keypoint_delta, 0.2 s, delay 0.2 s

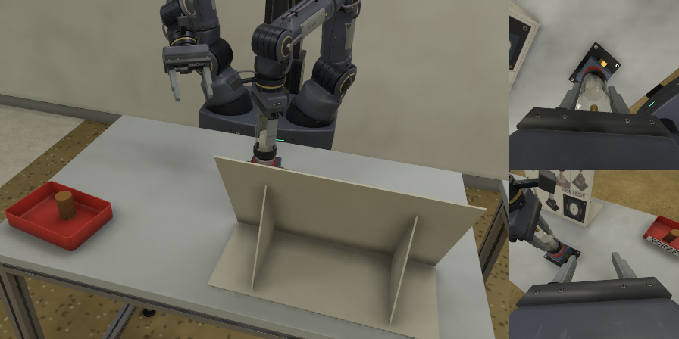R -125 469 1014, 24 64 -73, -95 0 -31, 68. L 52 539 955, 0 100 -1, -32 1 95, 53. Base. Camera 668, 3 56 83, 100 -5 0

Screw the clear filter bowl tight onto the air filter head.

R500500500 L501514500502500491496500509 B500500500
